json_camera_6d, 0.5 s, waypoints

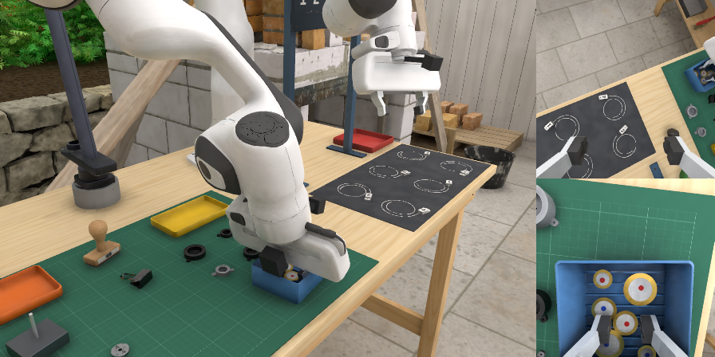R 41 151 738, 17 77 62, 82 24 -52, 30. L 270 -140 895, 11 99 -4, -90 8 -43, 80. Camera 453, 0 -92 -40
{"right": {"position": [0.041, 0.151, 0.738], "rotation": [0.549, -0.595, 0.587, 0.818, 0.237, -0.525], "gripper": 0.030}, "left": {"position": [0.270, -0.140, 0.895], "rotation": [0.422, -0.087, -0.902, -0.900, 0.081, -0.429], "gripper": 0.080}}

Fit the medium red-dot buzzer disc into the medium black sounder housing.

{"right": {"position": [0.040, 0.153, 0.738], "rotation": [0.549, -0.594, 0.587, 0.817, 0.237, -0.525], "gripper": 0.026}, "left": {"position": [0.270, -0.140, 0.895], "rotation": [0.422, -0.087, -0.902, -0.900, 0.081, -0.429], "gripper": 0.080}}
